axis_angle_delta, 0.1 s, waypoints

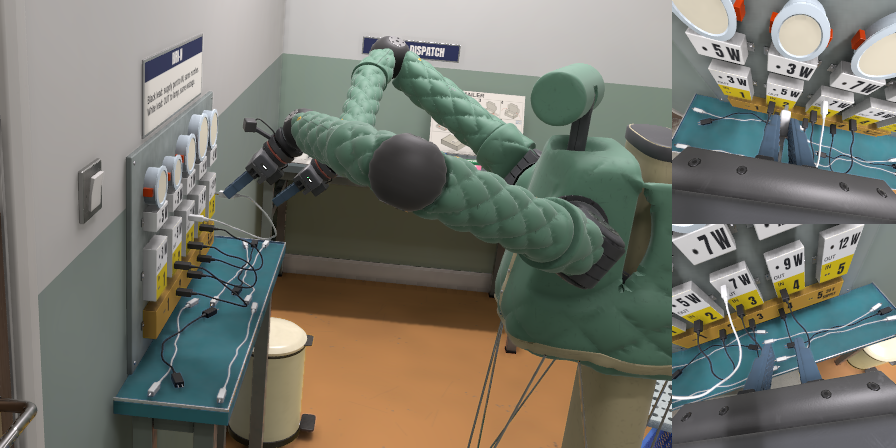R 711 -73 1014, 73 -10 -67, -13 -99 -1, 28. L 799 116 1080, 71 0 -71, 0 -100 0, 12. Base. Camera 524 1734 1591, 3 -94 -33, -100 -6 8

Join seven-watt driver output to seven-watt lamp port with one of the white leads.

right position: 0.5 -11.3 -5.4; rotation: 0.03 0.10 -0.99 16.4
left position: 1.8 -7.4 -0.7; rotation: 0.56 -0.49 -0.67 0.1; gripper: 0.0
base: 0.0 0.0 0.0
